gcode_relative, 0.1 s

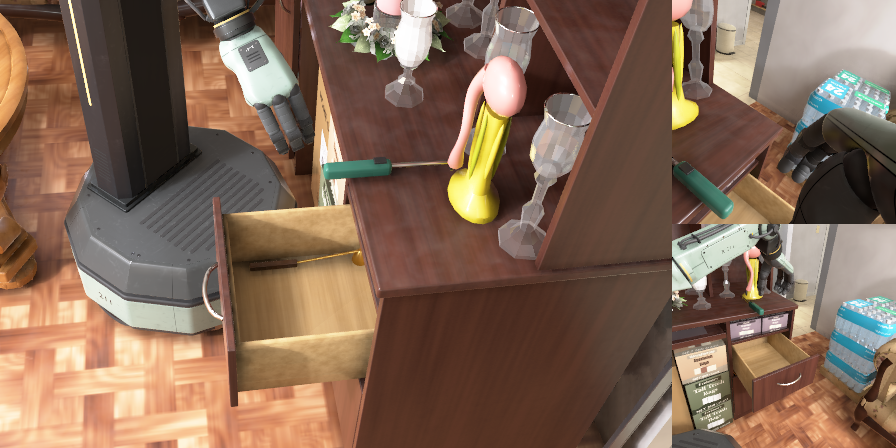R 477 -193 476, 18 25 -95, 86 -51 2, 68, tips 19 13 149, 27 100 150, 5 100 150, -16 101 145. Camera 1066 -1005 1360, -34 57 -75, 81 58 7

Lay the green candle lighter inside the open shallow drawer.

G91 G1 X14.0 Y12.9 Z-6.7 A1.7 B-0.5 C-2.7 S67.4
